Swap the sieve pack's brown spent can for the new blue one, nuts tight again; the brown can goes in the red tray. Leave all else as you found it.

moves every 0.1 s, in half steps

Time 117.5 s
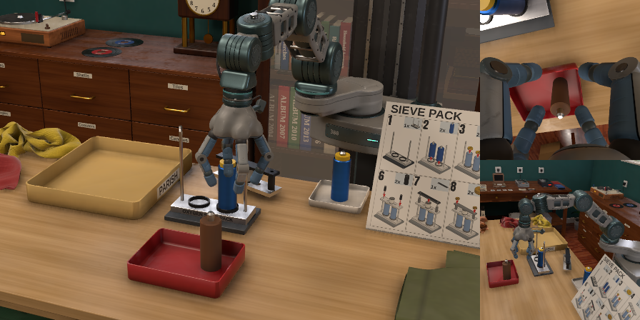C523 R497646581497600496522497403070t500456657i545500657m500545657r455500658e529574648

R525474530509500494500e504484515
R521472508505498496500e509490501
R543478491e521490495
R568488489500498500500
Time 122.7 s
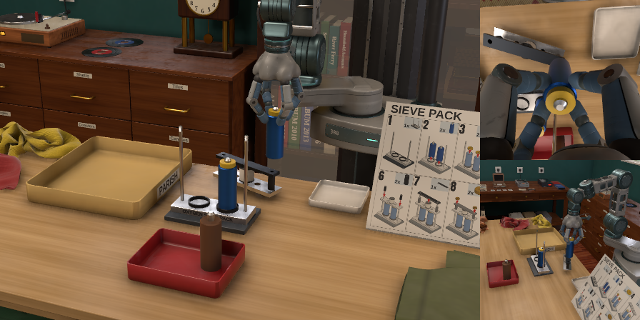C523 R518634644501600500537500407037t500472656i528500656m500528656r473500656e541549709

R380472470
R383472457499496502500
R392474442499496502500
R399476432
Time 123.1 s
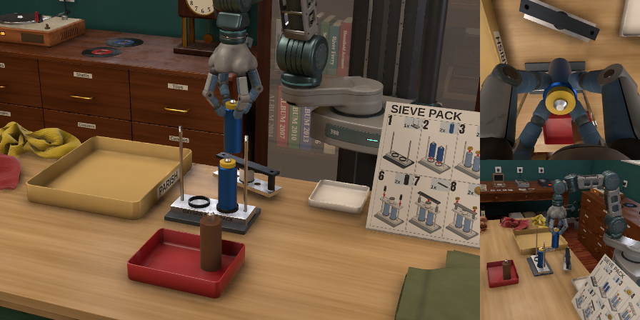C523 R493628635501600500540500408037t500472656i528500656m500528656r473500656e531553695

R410484427499498502500
R424494430
R451508451499498502500
R475520473
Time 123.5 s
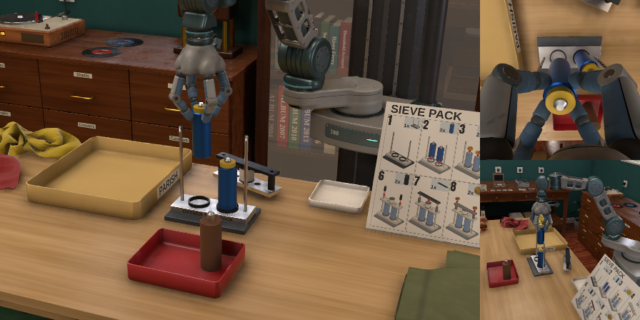C523 R477626622501600500541500409037t500472656i528500656m500528656r473500656e520561679

R491514489
hold
hold
hold
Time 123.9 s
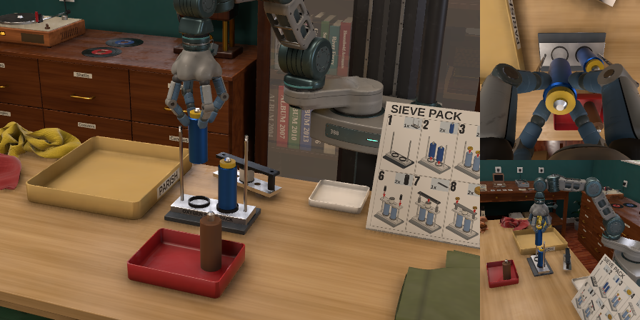C523 R476628621501600500541500409037t500472656i528500656m500528656r473500656e520562678

R500514500
R501534498
R501560498
R501578498e491514499
